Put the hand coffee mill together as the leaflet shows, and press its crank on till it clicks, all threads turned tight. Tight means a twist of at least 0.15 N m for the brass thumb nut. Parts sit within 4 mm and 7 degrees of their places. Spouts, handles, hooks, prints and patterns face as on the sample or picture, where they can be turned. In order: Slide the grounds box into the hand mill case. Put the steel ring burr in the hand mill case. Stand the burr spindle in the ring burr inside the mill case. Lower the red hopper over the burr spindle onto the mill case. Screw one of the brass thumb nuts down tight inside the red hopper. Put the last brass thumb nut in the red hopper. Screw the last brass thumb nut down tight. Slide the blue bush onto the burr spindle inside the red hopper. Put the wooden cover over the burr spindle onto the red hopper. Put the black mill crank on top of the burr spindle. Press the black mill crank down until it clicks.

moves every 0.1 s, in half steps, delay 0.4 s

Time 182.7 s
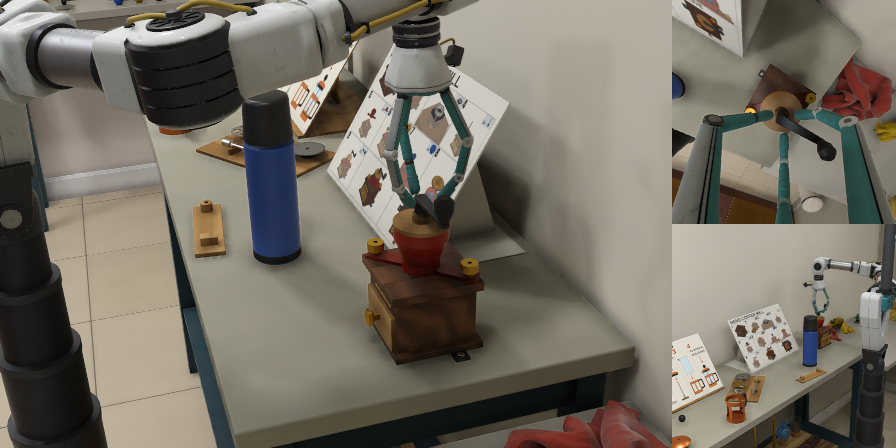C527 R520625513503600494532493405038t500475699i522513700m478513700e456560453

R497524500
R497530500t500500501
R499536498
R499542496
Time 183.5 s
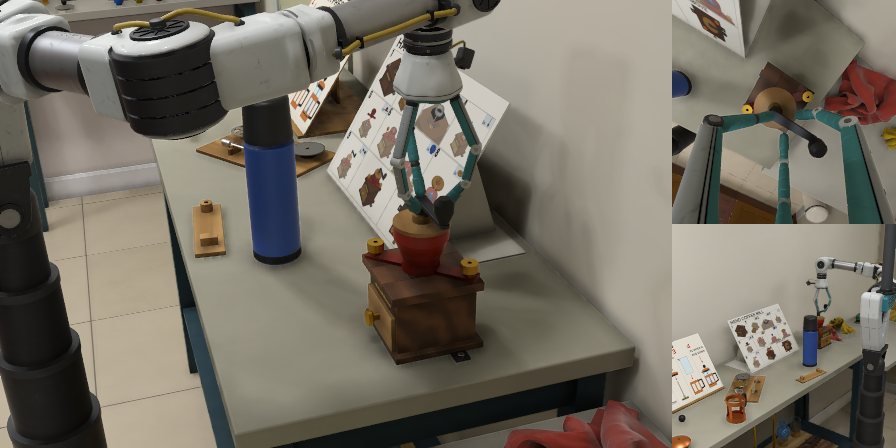C527 R521625509501600502532502405035t500478697i522513700m478513700e454562451

R504550488t500488507
Rt500487507
Rt500487506
hold
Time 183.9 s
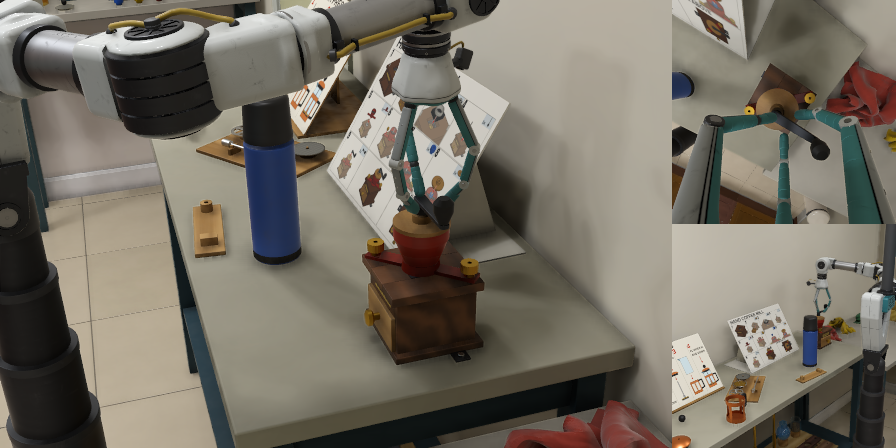C527 R521626510501600504532503405033t500481696i522513700m478513700e453563450

Rt500487505
hold
R503546493
R503528493
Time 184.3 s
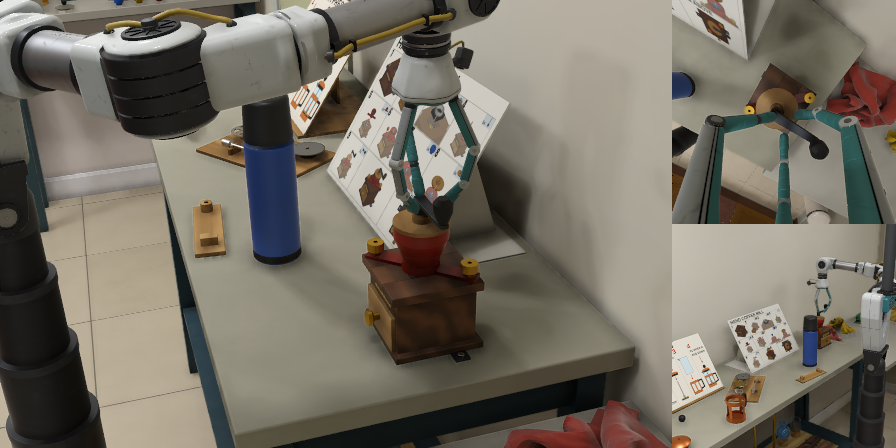C527 R521625510501600505532504405035t500480698i522513700m478513700e453563450

R503504493t500490505
R502476496e506482508
R499448498
R493420505t500497502
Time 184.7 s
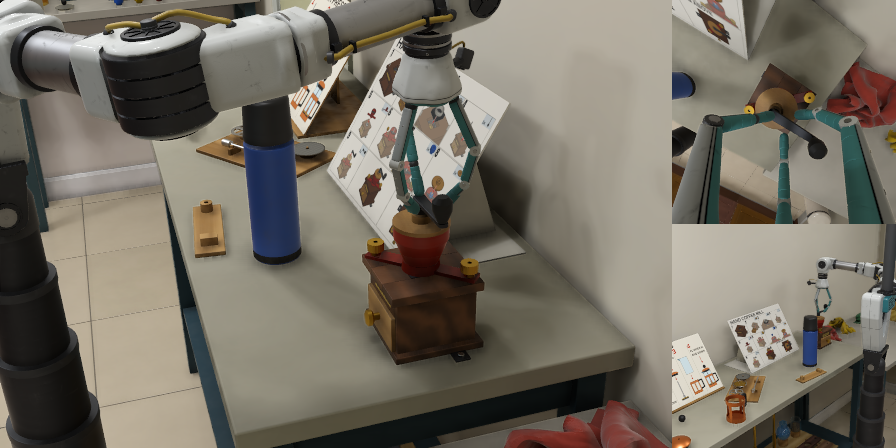C527 R521625509501600505532505405036t500477698i522513700m478513700e453563450

R482396513t500505498
R465386520t500507497
R456388524
R457402523
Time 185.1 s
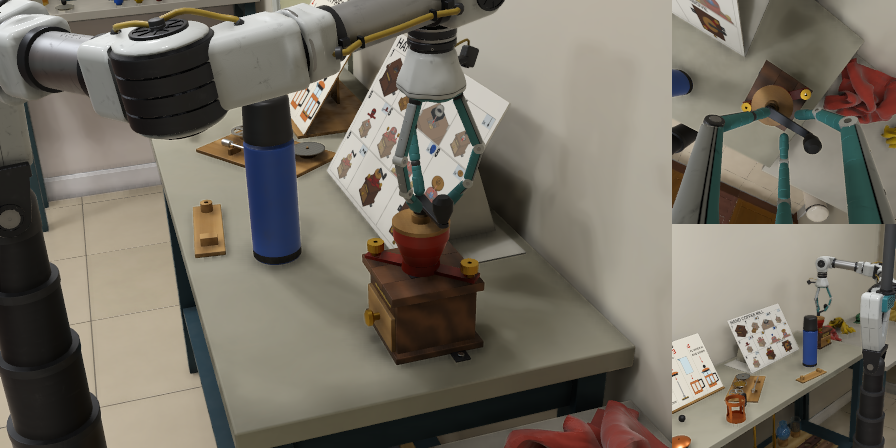C527 R522622508500600502532502405043t500467703i522513700m478513700e454560451

R465426517
R478456511
hold
R494494502
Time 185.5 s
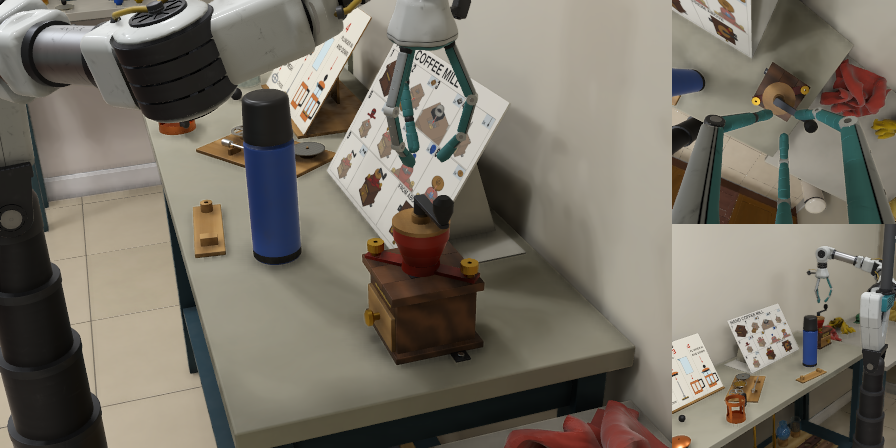C527 R518604510501600500532500405038t500474700i522513700m478513700e454556453

hold
hold
hold
hold
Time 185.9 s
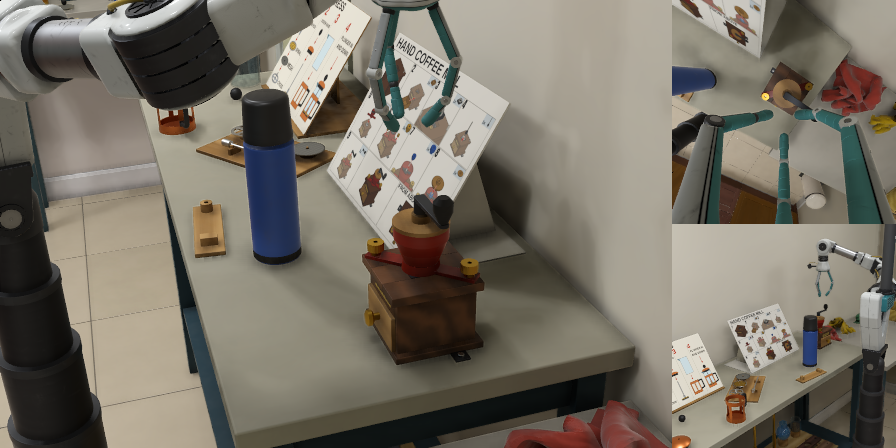C527 R515597512500600500532500405038t500474700i522513700m478513700e455554453

hold
hold
hold
hold
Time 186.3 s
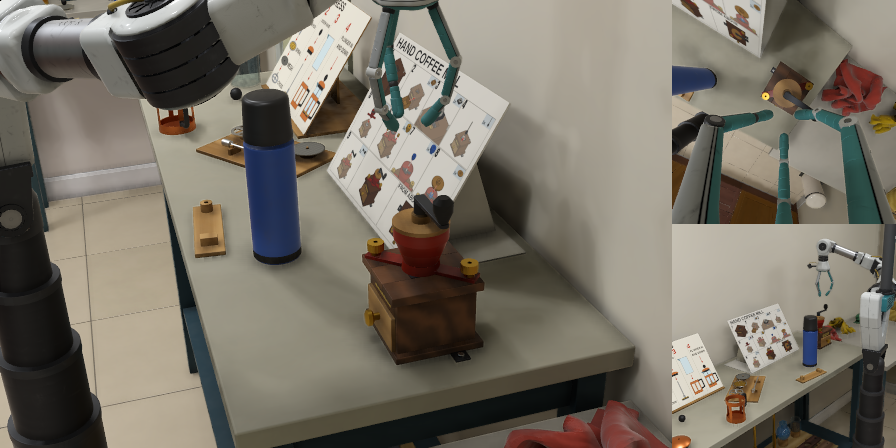C527 R515597512500600500532500405038t500474700i522513700m478513700e455554453

hold
hold
hold
hold
